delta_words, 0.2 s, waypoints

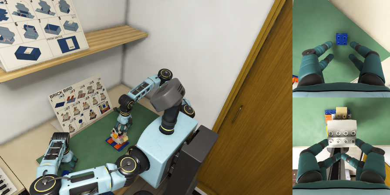R -20 882 836, 0 100 1, 61 -1 79, 57, tips 19 -35 130, 19 38 131, -19 5 124, -19 -6 124. L -301 968 606, 0 100 0, -100 0 6, 41, tips 18 29 132, 19 -28 131, -19 -28 131, -19 28 131. Base. Camera 1027, 8 59 80, 99 -14 0

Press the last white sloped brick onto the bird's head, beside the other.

R down 8 tipnear 1 close 15t500531491i500453483m500488493r500513493 L down 1 near 1 tipaway 0 open 1t500499499i500499500m500500500r500501500 B500501500
